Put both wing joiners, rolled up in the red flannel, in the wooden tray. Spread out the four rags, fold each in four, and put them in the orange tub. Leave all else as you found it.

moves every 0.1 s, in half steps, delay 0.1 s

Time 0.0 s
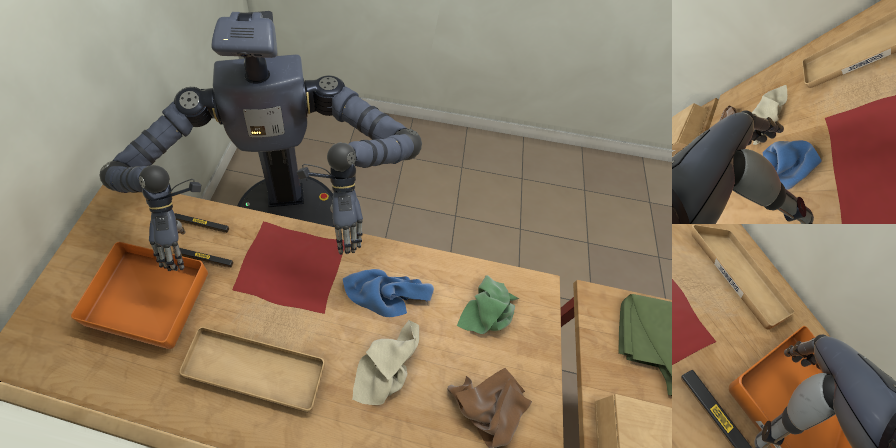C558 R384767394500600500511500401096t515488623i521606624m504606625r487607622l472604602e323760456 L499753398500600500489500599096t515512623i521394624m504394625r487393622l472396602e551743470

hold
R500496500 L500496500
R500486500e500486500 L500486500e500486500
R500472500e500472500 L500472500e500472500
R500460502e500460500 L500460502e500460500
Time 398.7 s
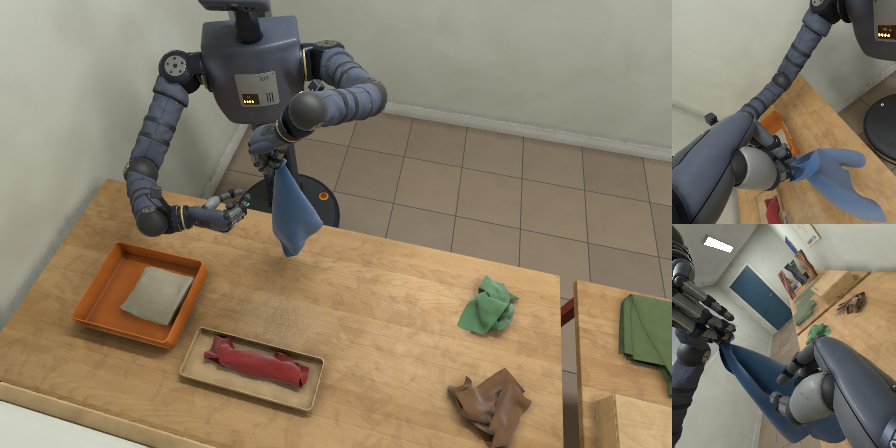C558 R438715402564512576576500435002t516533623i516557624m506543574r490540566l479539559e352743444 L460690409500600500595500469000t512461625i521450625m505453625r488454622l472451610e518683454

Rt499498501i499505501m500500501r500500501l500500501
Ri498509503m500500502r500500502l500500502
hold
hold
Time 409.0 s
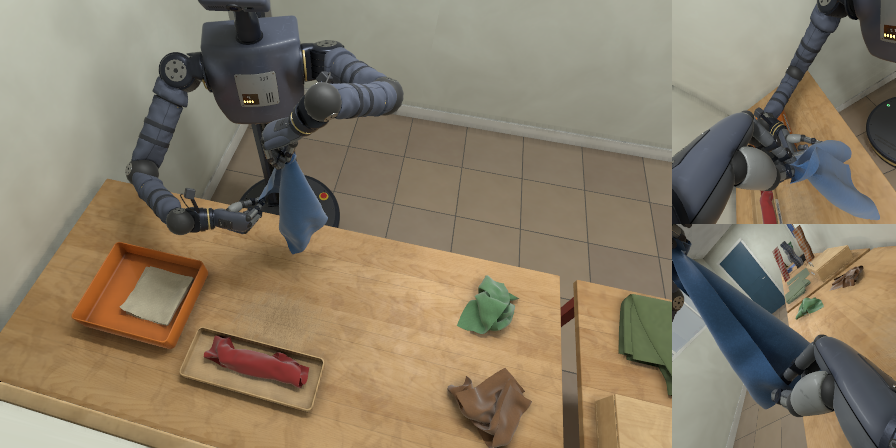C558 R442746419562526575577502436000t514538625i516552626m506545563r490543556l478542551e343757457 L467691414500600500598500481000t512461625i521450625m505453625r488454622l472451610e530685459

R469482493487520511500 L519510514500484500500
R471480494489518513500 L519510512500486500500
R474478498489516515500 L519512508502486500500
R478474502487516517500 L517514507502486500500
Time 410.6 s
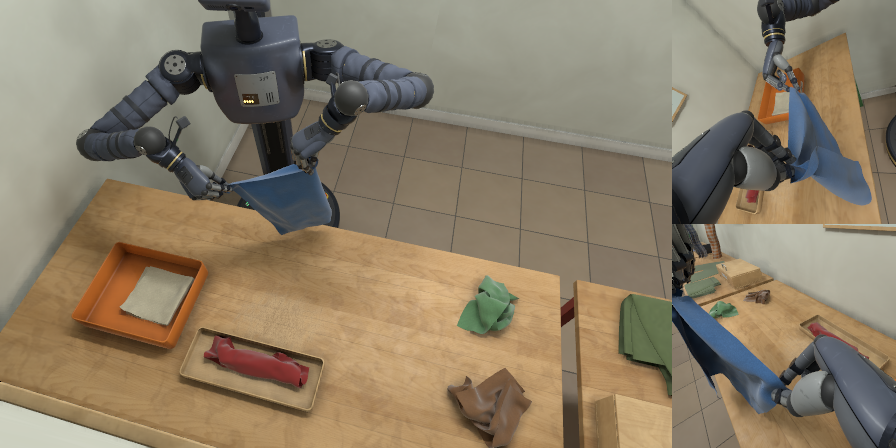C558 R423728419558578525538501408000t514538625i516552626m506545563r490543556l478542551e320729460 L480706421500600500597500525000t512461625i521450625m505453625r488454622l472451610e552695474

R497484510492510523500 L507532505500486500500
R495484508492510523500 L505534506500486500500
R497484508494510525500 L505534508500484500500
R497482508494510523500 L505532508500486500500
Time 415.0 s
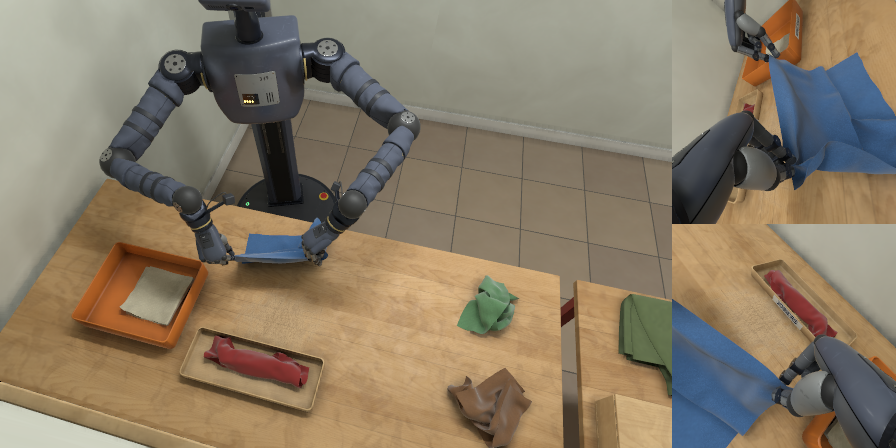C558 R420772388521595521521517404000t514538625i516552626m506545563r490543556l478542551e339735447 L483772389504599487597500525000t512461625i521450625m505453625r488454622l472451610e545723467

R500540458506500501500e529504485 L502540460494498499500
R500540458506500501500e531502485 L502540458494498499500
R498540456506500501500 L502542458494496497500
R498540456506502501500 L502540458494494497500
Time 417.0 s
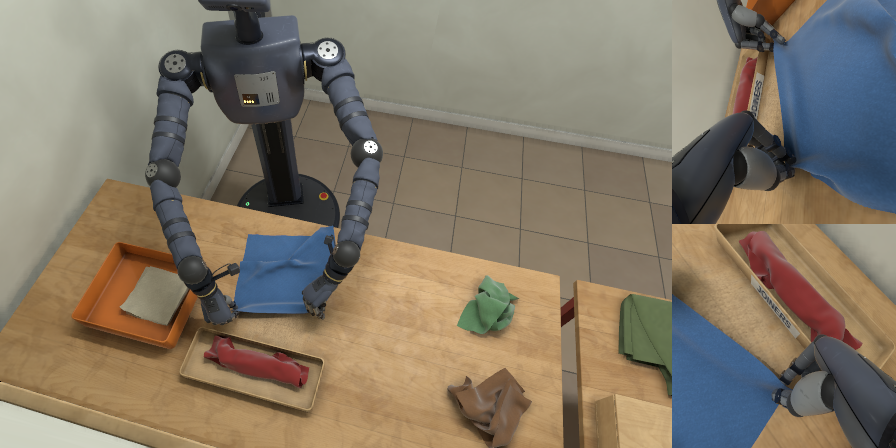C558 R421799359518593533520529407000t514538625i516552626m506545563r490543556l478542551e372737437 L483799360511596473593500538000t512461625i521450626m505453625r488454622l472451610e519735454

R499494494 L498476496501492492500
R499494492 L497470494503490490500
R499494492 L495468494505488492500
R499496492 L495468494505488492500
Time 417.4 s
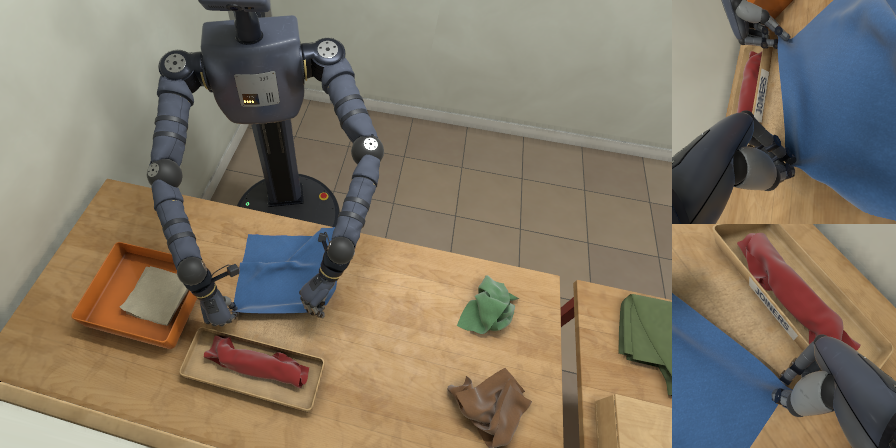C558 R421798357518593533520529407000t514538625i516552626m506545563r490543556l478542551e374736437 L483793359518595476590494543000t513461625i521450626m505453625r488454622l472451610e520731453

R499496494 L496470496503490490500
R499496494 L496470496503490490500
R500496496 L496476496503492494500
R500498496 L498484498504494496500
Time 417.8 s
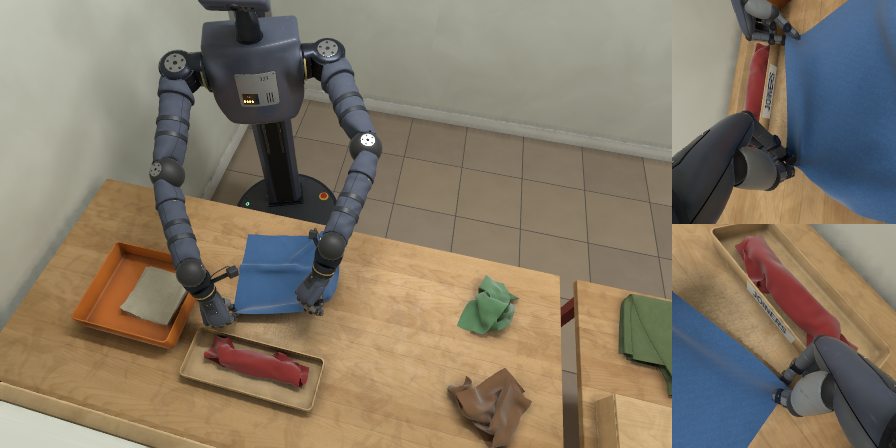C558 R421797356518593533520529407000t514538625i516552626m506545563r490543556l478542551e376735436 L482787358526594480586487550000t513461625i521450626m505453625r488454622l472451610e518726451

hold
hold
L500500500
hold
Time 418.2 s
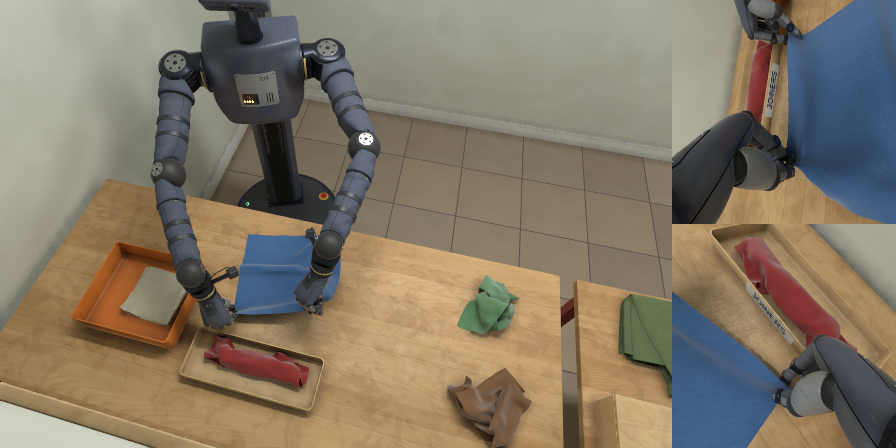C558 R421797356518593533520529407000t514538625i516552626m506545563r490543556l478542551e378734436 L482786358528594482584485551000t513461625i521450625m505453625r488454622l472451610e517724450

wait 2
L496498502500500498500
L490498505501498494500
L487496507505498492500
R500502502 L483496508507498491500
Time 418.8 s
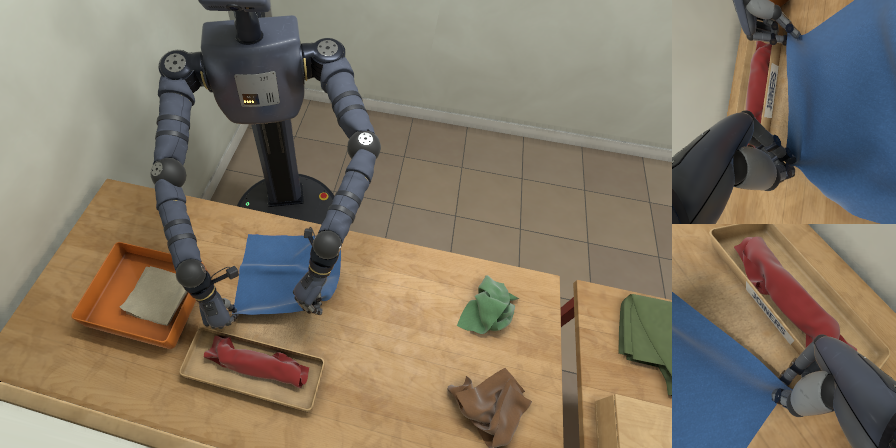C558 R421797356518593533520529407000t514538625i516552626m506545563r490543556l478542551e377734436 L481786358529594482584483552000t513461625i521450625m505453625r488454622l472451610e516724450

L479496508507496489500
L479496510507496489500
R500502500 L479500510507496489500
L481504510507496489500
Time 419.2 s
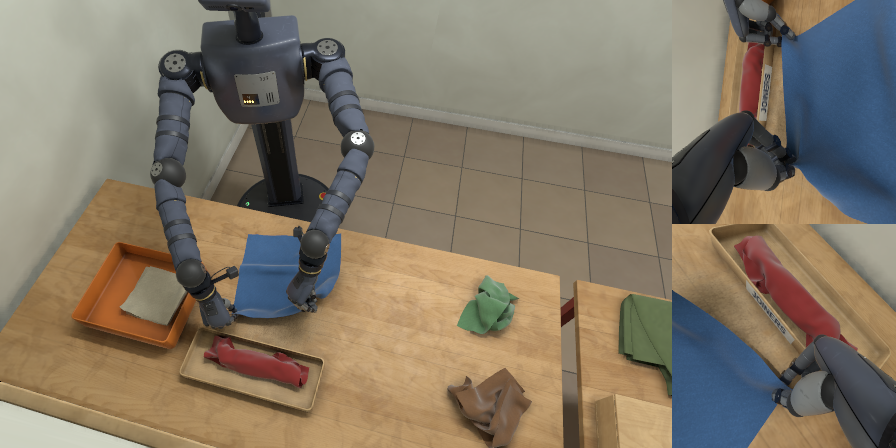C558 R421798356518593533520529407000t514538625i516552626m506545563r490543556l478542551e377735436 L477785360537592488581475553000t513461625i521450625m505453625r488454622l472451610e511722448

R502502502 L483508510507496489500
L487514509507494489500
R500502500502500500500 L487518509507494489500
R500502500 L485522509505496490500
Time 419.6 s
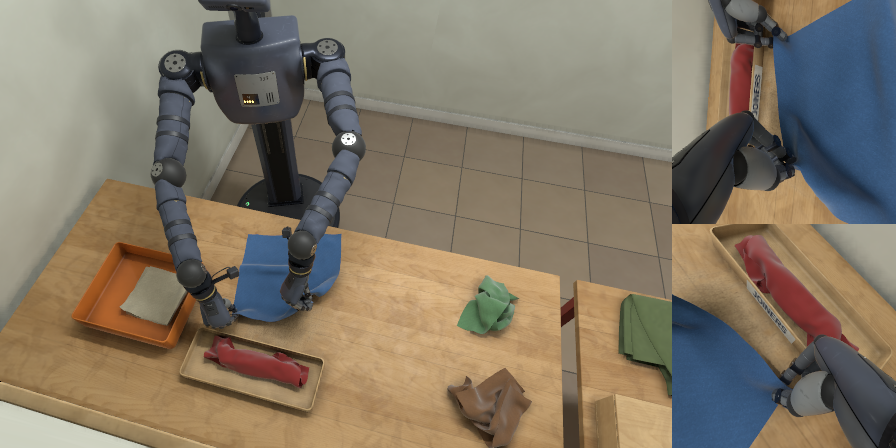C558 R421798356518593533520529407000t514538625i516552626m506545563r490543556l478542551e377735436 L474787363544590495577465554000t513460625i521450625m505453625r488454622l472451610e505721447

L487524509505498492500
R500502502 L487524509505498493500
L489520507504500496500
L492514505502500496500
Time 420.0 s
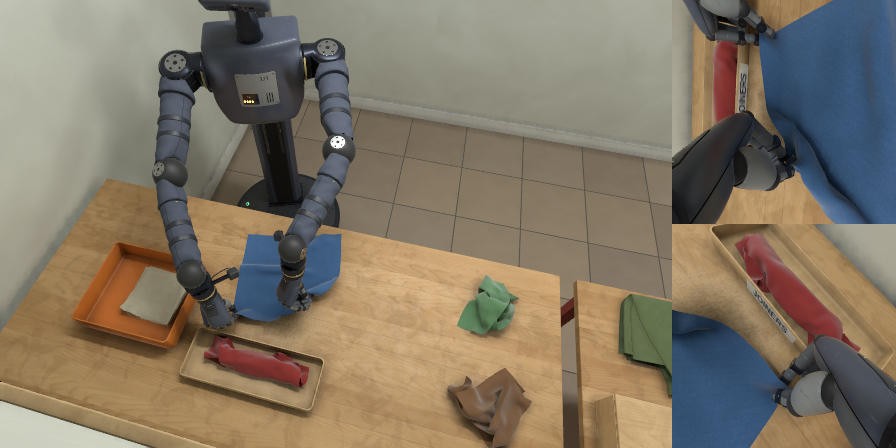C558 R421798356518592534520530407000t514538625i516552626m506545563r490543556l478542551e378735436 L471791365550587500573458554000t512460625i521450625m505453625r488454622l472451610e498723446

hold
L500502500
hold
hold
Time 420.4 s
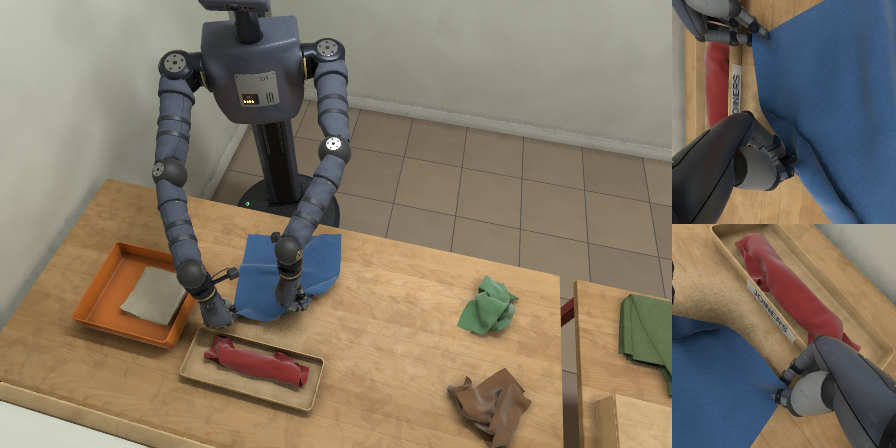C558 R421799356518592534520530407000t514538625i516552626m506545563r490543556l478542551e378735436 L470793365551586500572457554000t512460625i521450625m505453625r488454622l472451610e496724446

hold
hold
hold
L508496497498502504500e512492499
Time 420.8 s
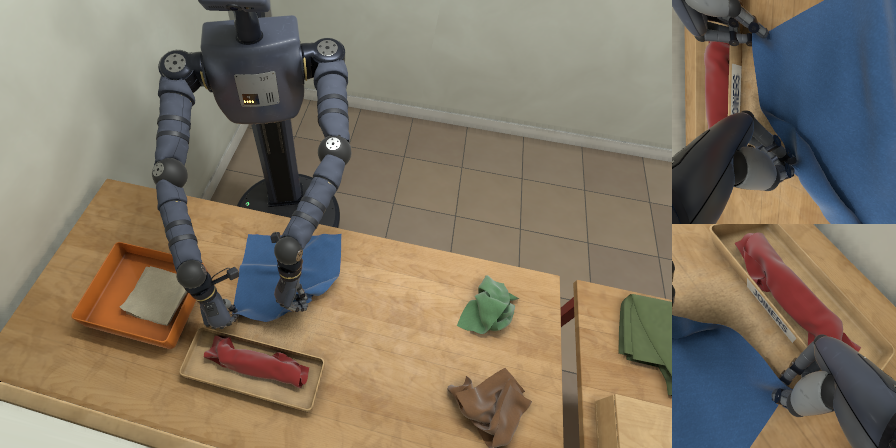C558 R421799356518592534520530407000t514538625i516552626m506545563r490543556l478542551e378735436 L470793365551586500572457554000t512460625i521450625m505452625r488454622l472451610e496724446

L514492495497504506500
L521490490495504508500
L521490488495506510500
L527488486493506513500
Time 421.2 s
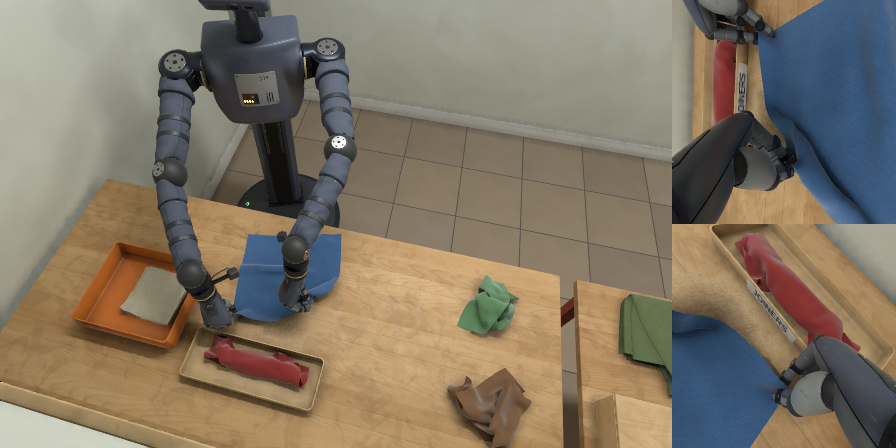C558 R421799356518592534520530407000t514538625i516552626m506545563r490543556l478542551e379735436 L473792363547588497576462553000t512460625i521450625m505452625r488454622l472451610e500723446

L525486486493506513500
L527484488493506513500
L525482488493506513500
L521480488493506511500
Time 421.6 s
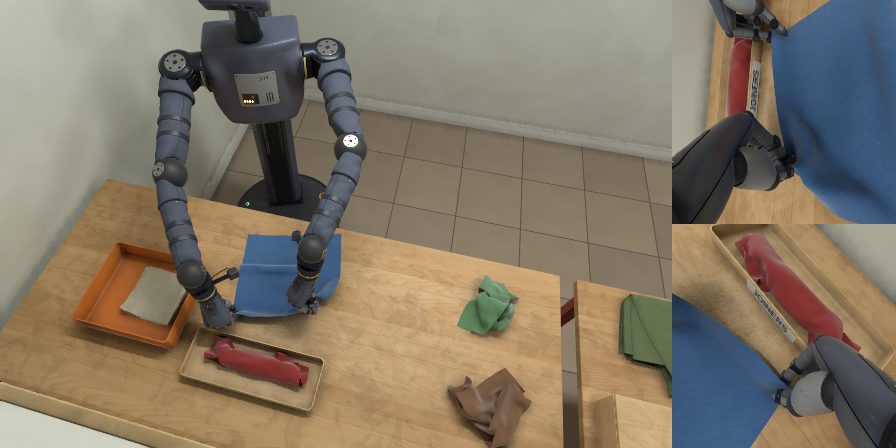C558 R421799356518592534520530407000t514538625i516552626m506545563r490543556l478542551e379735436 L478789360538592490581472551000t512460625i521450625m505452625r488454622l472451610e507723447

L515478491493504511500
L511480493495502508500
L506482497496500504500
L502488500498500502500
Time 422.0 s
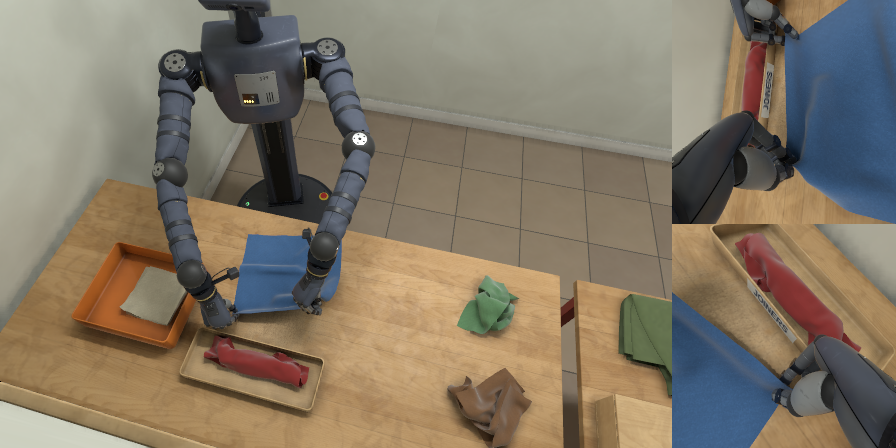C558 R421799356518592534520530407000t514538625i516552626m506545563r490543556l478542551e379735436 L481785358531594485584480550000t512460625i521450625m505452625r488454622l472451610e513723449

hold
hold
hold
R500498496t502514496i502488496 L504498500t505485495i499509497m500501499r500498500l499499500
R499494492t501504498i500498499m500499504r500499502l501499502 L504494502t504500499i501494501m499490501r499491501l497492502
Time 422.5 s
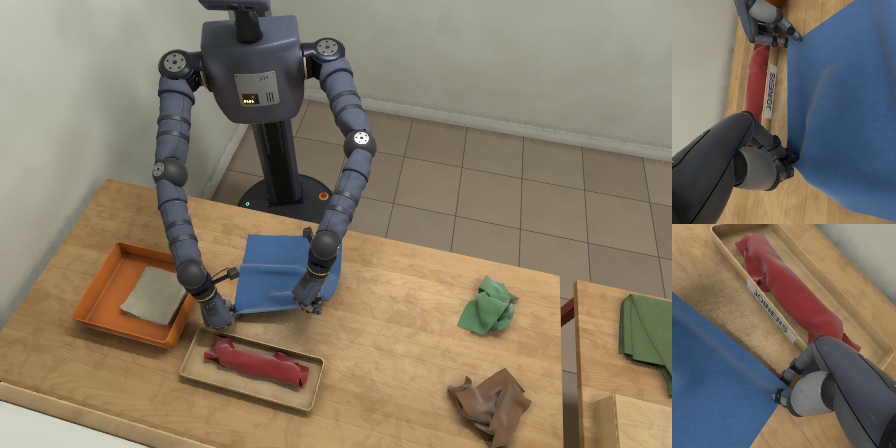C558 R421799356518592534520530407000t514538625i516552626m506545563r490543556l478542551e379735436 L481784358531594484585481550000t512460625i521450625m505452625r488454622l472451610e514722449

R501488490t501490499i499513500m500500506r500498507l500499503 L506488501t503521500i501475502m499473501r498472502l498473502
R501482490t501484499i498523501m500498508r500498505l500499505 L508486501t503530500i500472500m500470502r500466500l501465499
R503480494t500484500i498522500m500499507r500499503l500499504 L506486501t501528500i499478499m500481499r500476499
R502478496t500491500i500511499m500499504r500500502 L504486504t500515499i499486498m500488498r502490498
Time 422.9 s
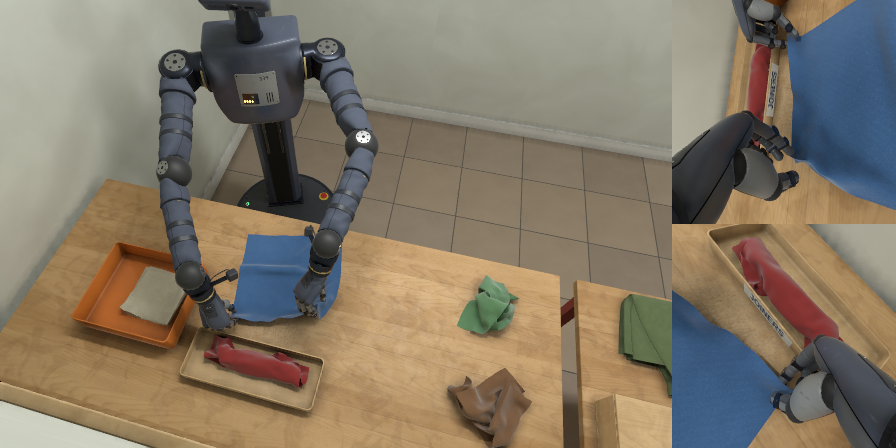C558 R421796354518592534520530407007t515530624i516562626m506544569r490541561l478541554e383732435 L483782358531594484584480550033t515476625i522430627m504428627r486429624l470426612e515721449

R500476498i500502499m500500502l500500502 L504486504t500505499r501495499l501496499
R500476500m500501501r500500502 L504486504
R500478502r500500502l500500502 L504484504
R500478500r500500502l501500501 L504484504
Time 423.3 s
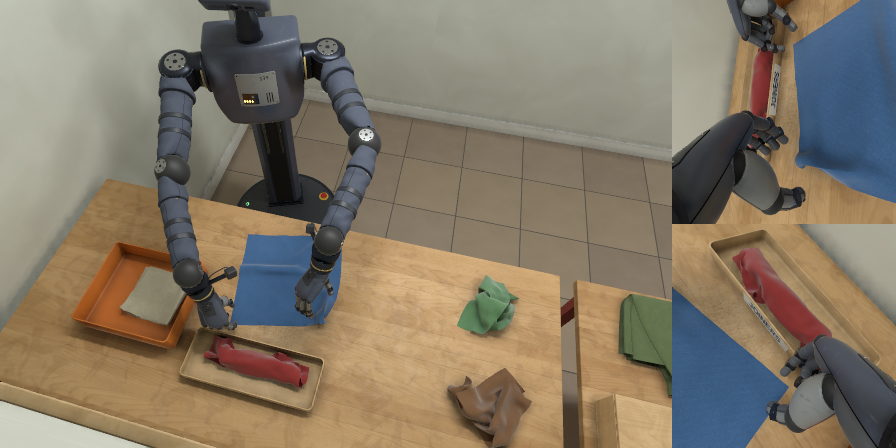C558 R421792353518592534520530407021t515521624i515573625m506543573r490540563l478540558e382730435 L484779359531594484584480550059t515490624i521416625m504416625r488416622l472413609e517720450

R500480500r500500502 L504486504
R500482500l501499501 L502488504
R500486500 L502490502
R500490500 L504494502
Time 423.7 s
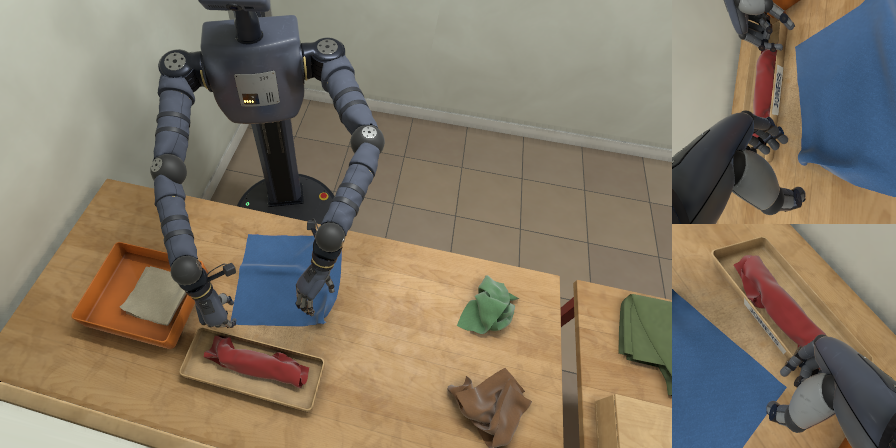C558 R421787353518592534520530407022t515521624i515573625m506544574r490540566l479540559e380729434 L484776360531594484585481550060t515490624i521416625m504416625r488416622l472413609e519719450

R500494500
hold
hold
R500500502
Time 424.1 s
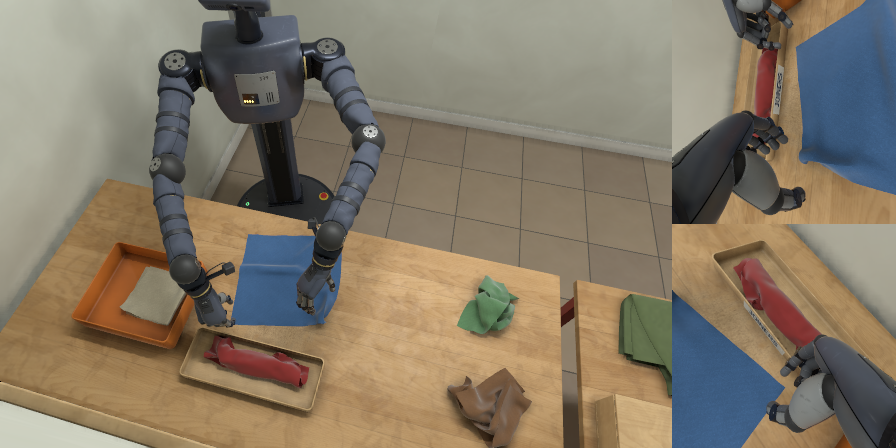C558 R421786353518592534520530407022t515521624i515573625m506544574r490540566l479539560e379728434 L485775360531594484584480550060t515490624i521416625m504416625r488416622l472413609e519718450

hold
hold
R499496508496500502500 L501498510500490502500e516488505
R500490518492502505500 L504498518501482506500
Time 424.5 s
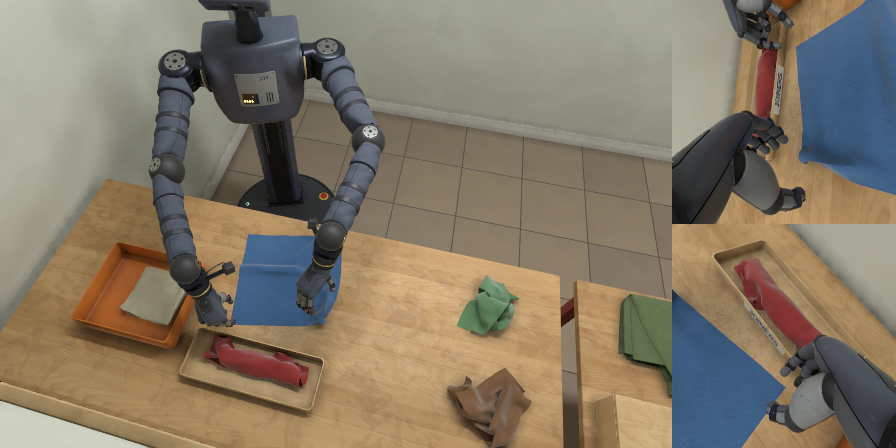C558 R421786354518592534520530407022t515521624i515573625m506544574r490540566l479539560e379729434 L485775360531594484584480550060t515490624i521416625m504416625r488416622l472413609e519718450

R499488530491504507500e429512510 L508494525501474508500
R499486538489504507500 L509494531503468510500
R500484542487504509500 L511496535503464512500
R502484544487504509500 L513498535501462512500
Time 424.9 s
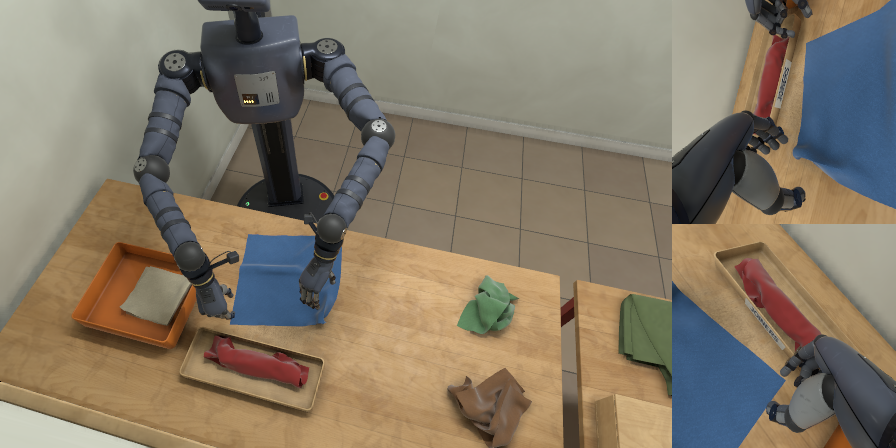C558 R421784359514595526517524404022t515521624i515573625m506544574r490540566l479539560e365731436 L486774365528595491575484564060t515490624i521416625m504416625r488416622l472413609e527715453

R502486546489504509500 L513496535501462512500
R503488552489506507500 L511496537503462512500
R503488552489506507500 L509498537503462512500
R503492552489506507500 L509502537501462512500
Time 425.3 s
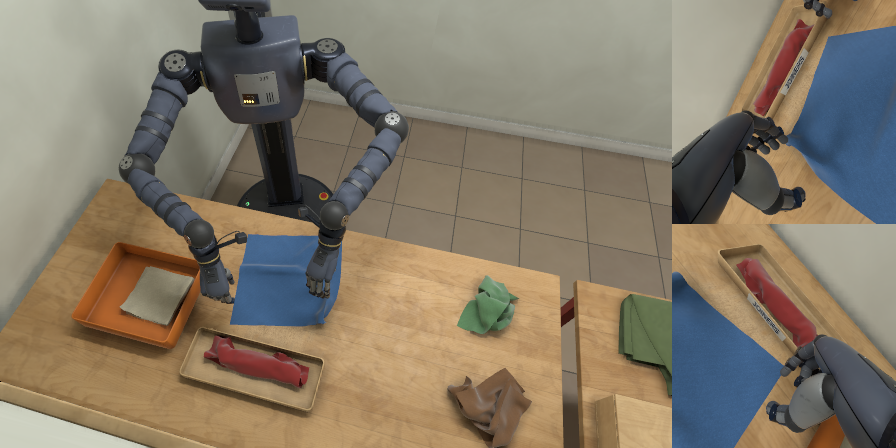C558 R421781368509598516512515402022t515521624i515573625m506544574r490540566l479539560e354733440 L488774373521598499555489583060t515490624i521416625m504416625r488416622l472413609e536714459

R503494552491504507500e473498510 L509508539497462512500
R503496552493504507500e479498508 L509512539497462512500
R503496552492506505500e483502508 L507512539497462512500
R503498552492506505500e485504507 L506512540495462512500
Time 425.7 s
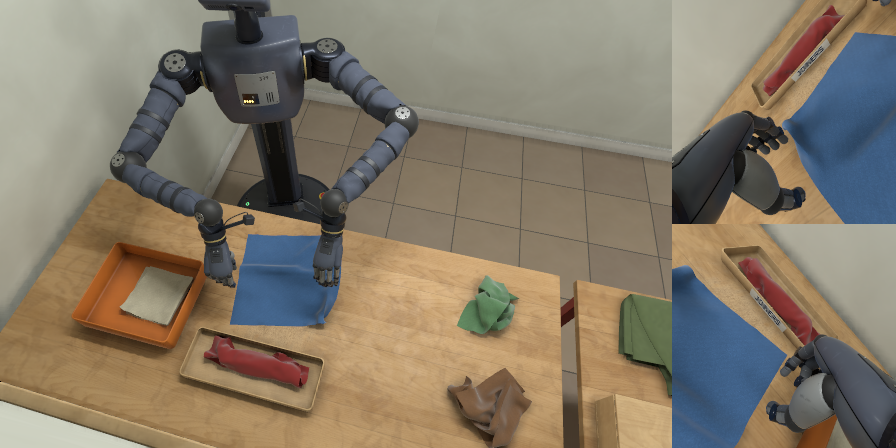C558 R421779379504600508507507401022t515521624i515573625m506544574r490540566l479539560e348733442 L490775381512599502531494595060t515490624i521416625m504416625r488416622l472413609e544714464

R504500546492504505500 L505512536495466512500
R504498540492504505500 L505510532497472510500e518506519
R503498532494504505500 L504508524499478508500e511500511
R500500522 L504506518499484506500
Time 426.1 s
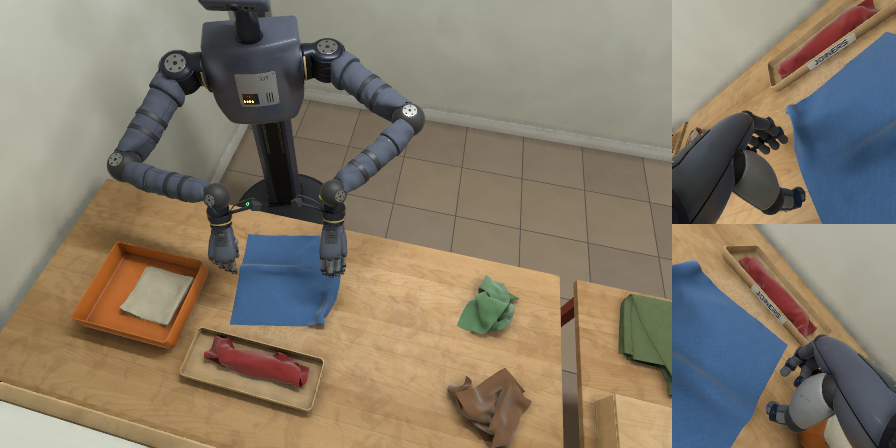C558 R422779389501600501503501400022t515521624i515573625m506544574r490540566l479539560e345734444 L491778389503600500506499600060t515490624i521416625m504416625r488416622l472413609e549716469

R499502512 L503502510500490504500
R500498504500500500500 L500500502
hold
hold
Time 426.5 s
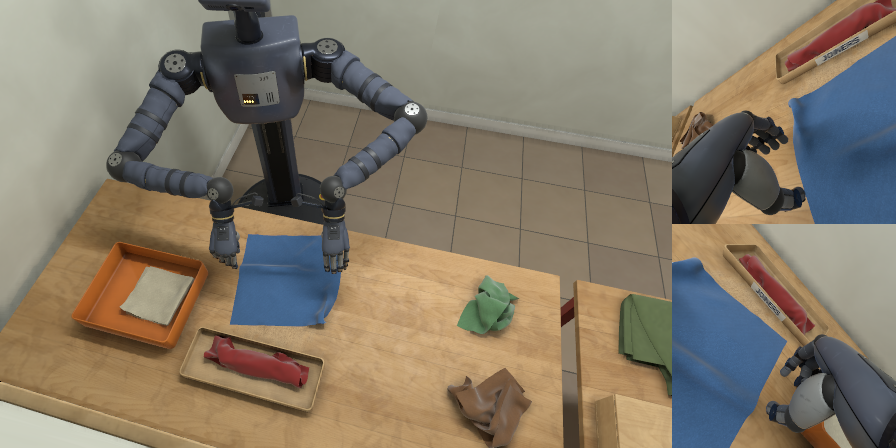C558 R422779392500600500502500400022t515521624i515573625m506544574r490540566l479539560e344734444 L491779392500600500498500600060t515490624i521416625m504416625r488416622l472413609e550717470

hold
Rt500496501i500505501m500500505r500500501
Rt500486502i501515502m499501520r500498512l500499504
Rt500475501i503525500m498522542r499508537l501500525
Rt500473498i503525498m496555544r496544553l497523546
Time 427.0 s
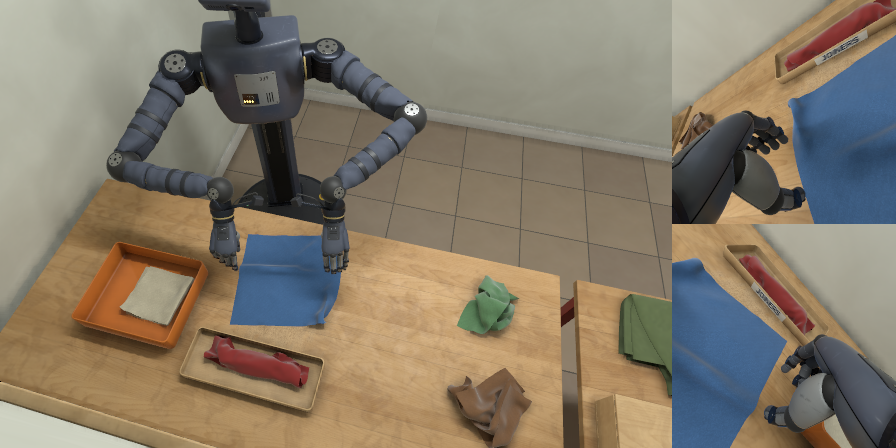C558 R422779392500600500502500400036t515512626i516584627m506543588r490538574l479538563e344734444 L491779391500600500498500600060t515490624i521416625m504416625r488416622l472413609e550717470

Rt500480497i505517497m499553528r498567539l492558539
Rm500538508r499551516l492562516
Rm501517500r501526500l497538497
Rr500509499l500515494
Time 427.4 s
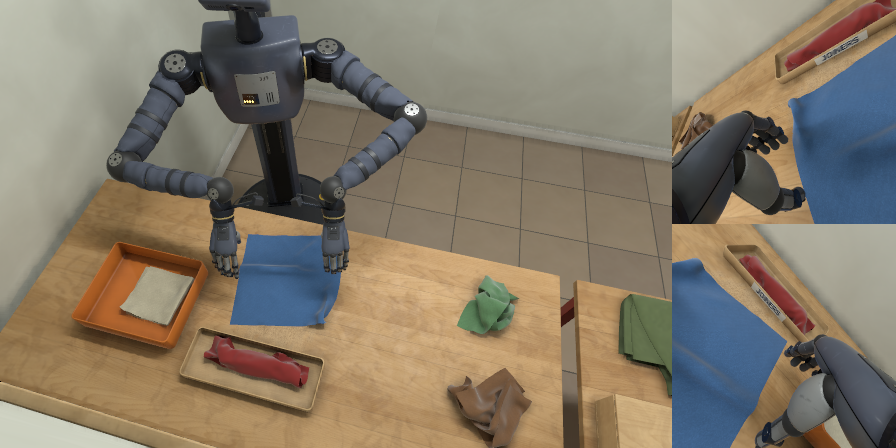C558 R422779392500600500502500400096t515488623i521605624m504601626r487600623l472595607e344734444 L491779391500600500498500600060t515490624i521416625m504416625r488416622l472413609e550717470

R500500500l500506497
Rt500506502i500498501m500498500r500499499l500499501
R502506498t500516502i500490501m500489500r500489500l500491504 L500506500
R504514498t500516501i500489501m500489500r500489500l501492504 L502514498
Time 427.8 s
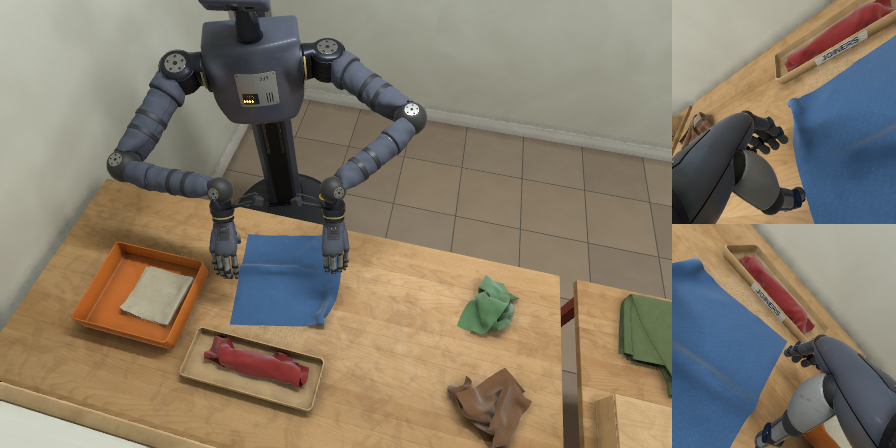C558 R422779392500600500502500400096t515491624i521604625m504604626r487604622l472601604e344734444 L491779391500600500498500600060t515490624i521416625m504416625r488416622l472413609e550717470

R506522497500502500500t500511500i500488500m500489500r500488500l501494503 L504522496500502498500
R506526495500504500500t500508500i500489500m500488500r500489500l500491503 L505526493500504498500
R507530493t500505500i500496500r500496500l500492502 L505530493
R507532493500504500500i500496500m500495500r500495500 L505532493500502500500
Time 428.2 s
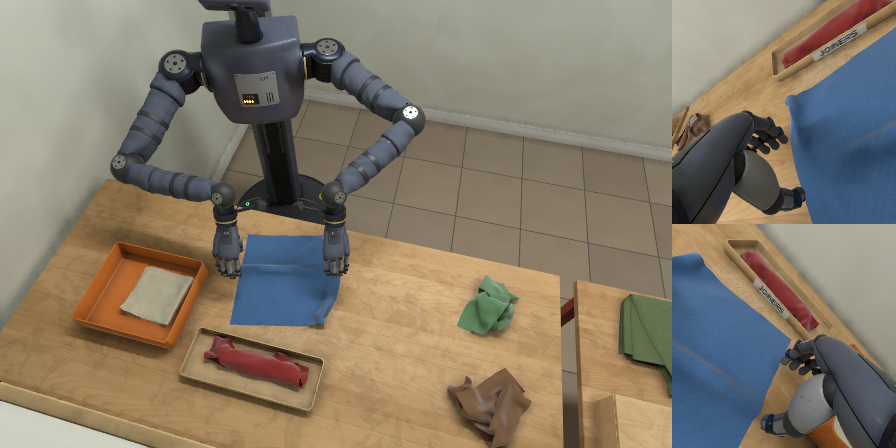C558 R423784391500600500500500400066t515507625i521588626m504588626r488588622l472590609e346736444 L492784390501600500500500600060t515490624i521416625m504416625r488416622l472413609e550719470

R508532495t500502500i500499500m500501500 L505534493498504500500
R510532495500502500500t500499500i500499500m500499500r500499500 L506534495
R507530493500504502500t500501500r500499500 L506530495500502500500
R506526495t500505500i500497500m500497500 L504526496500502500500
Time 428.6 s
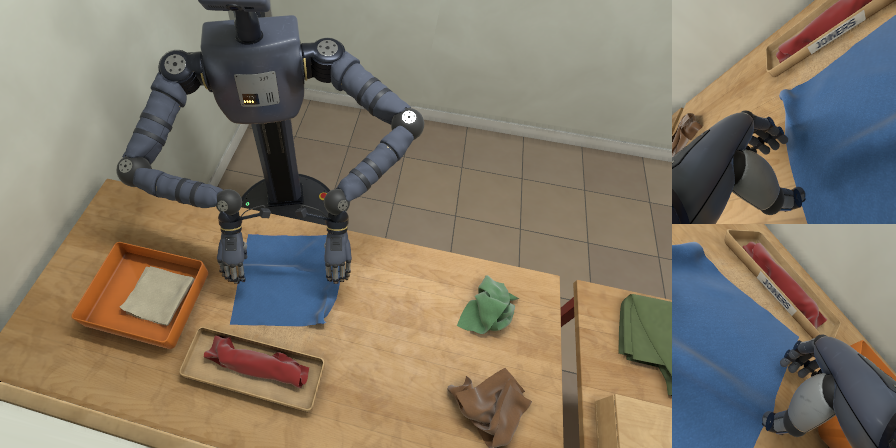C558 R425791390500600500498500400062t515509625i521586626m504586626r488586622l472587609e349740444 L493791389500600500502500600060t515490624i521416625m504416625r488416622l472413609e549722470

R506520497t500500499i500499500m500499500 L504520496500502500500
R504514498t500499500i500498500 L502514496
R502508498 L500508498
L500504500
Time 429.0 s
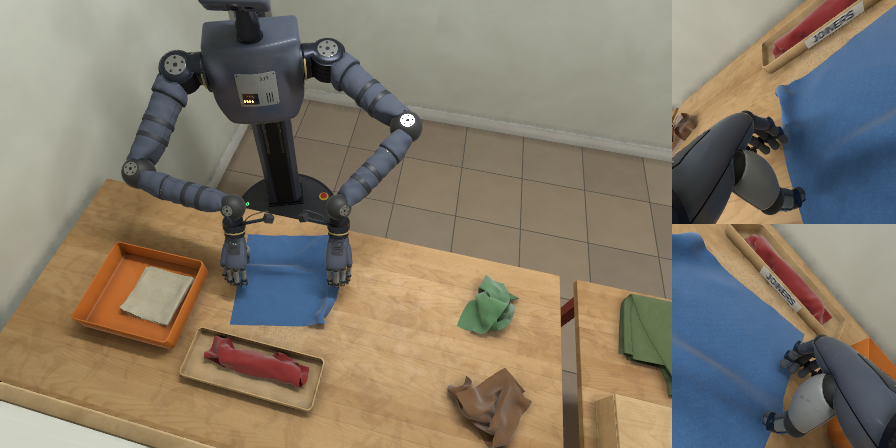C558 R426795389499600500497500400059t515510624i521585626m504584626r488585622l472587609e351742444 L494795388500600500503500600060t515490624i521416625m504416625r488416622l472413609e548724470

hold
hold
R500508502500502498500 L500508500
R500518502e500504502 L500518500
R500524502e502504502 L500524500
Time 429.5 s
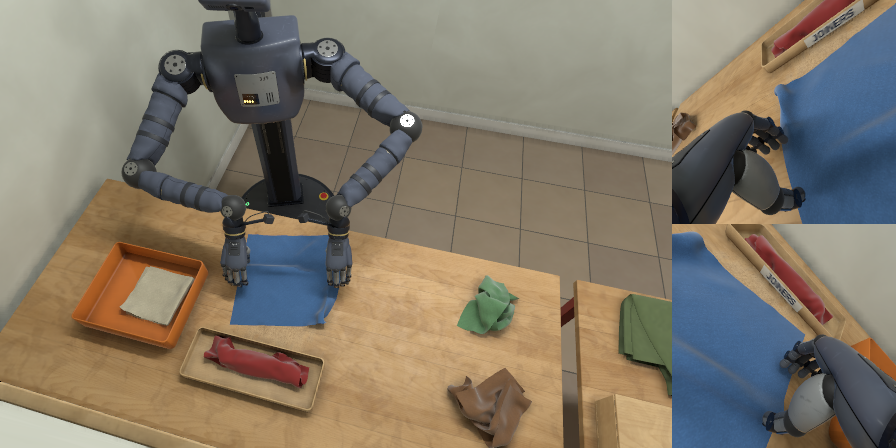C558 R426796389500600500497500400060t515509625i521584626m504584626r488585622l472587609e351743444 L494796388500600500503500600060t515490624i521416625m504416625r488416622l472413609e548725470

R502522500498500500500 L500522500
L500514502
hold
hold
